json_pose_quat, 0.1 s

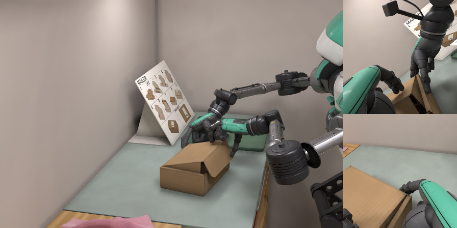R 570 -100 70, -9 65 -75, 99 -4 -15, 96, tips 15 -12 123, 24 106 124, 7 106 125, -10 40 66, -22 39 60. L 499 -41 110, 50 -17 -85, -81 26 -53, 70, tips 12 12 122, 21 -72 125, 6 -73 125, -10 -40 63, -21 -39 57. Base. Camera 456 1573 736, 12 -94 -31, -99 -13 -1
{"right": {"position": [0.570, -0.100, 0.070], "rotation": [0.289, -0.691, -0.631, -0.201], "gripper": 0.096, "thumb": [0.015, -0.012, 0.123], "index": [0.024, 0.106, 0.124], "middle": [0.007, 0.106, 0.125], "ring": [-0.010, 0.040, 0.066], "little": [-0.022, 0.039, 0.060]}, "left": {"position": [0.499, -0.041, 0.110], "rotation": [0.161, -0.565, 0.777, -0.225], "gripper": 0.070, "thumb": [0.012, 0.012, 0.122], "index": [0.021, -0.072, 0.125], "middle": [0.006, -0.073, 0.125], "ring": [-0.010, -0.040, 0.063], "little": [-0.021, -0.039, 0.057]}, "base": [0.000, 0.000, 0.000]}

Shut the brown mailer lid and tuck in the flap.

{"right": {"middle": [0.007, 0.107, 0.125], "little": [-0.021, 0.039, 0.060]}, "left": {"gripper": 0.056, "thumb": [0.012, -0.004, 0.125]}}
